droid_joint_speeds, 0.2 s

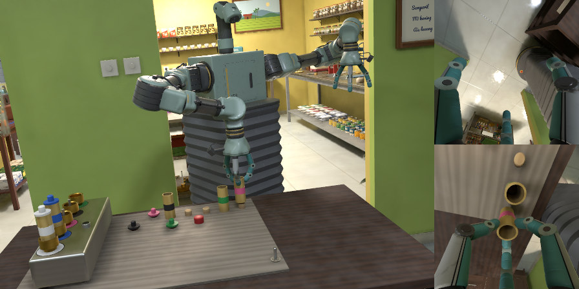R joints 93 54 -116 134 -131 86 105, 343 -238 114, 0 0 -100, -68 74 0, 29, tips 0 -22 146, 21 12 146, -19 11 146. L joints 115 87 -88 123 -131 144 -76, 304 440 337, 0 0 -100, 53 -85 0, 142, tips 0 82 147, 71 -41 147, -71 -41 147. Torso joints 421. Base. Camera 1388 -1049 561, -80 56 -23, 59 80 -10

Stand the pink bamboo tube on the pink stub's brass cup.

[0.55, 0.31, 0.18, 0.18, 0.50, 0.36, -0.04, 0.90, 0.000, 0.000, 0.000, 0.000, 0.000, 0.000, 0.000, 0.000, 0.000, 0.00, 0.00, 0.00, 0.01, 0.00, -0.01, 0.01, 0.00, 0.000, 0.000, 0.000, 0.000, 0.000, 0.000, 0.000, 0.000, 0.000, 0.002, 0.000, 0.000, 0.00]
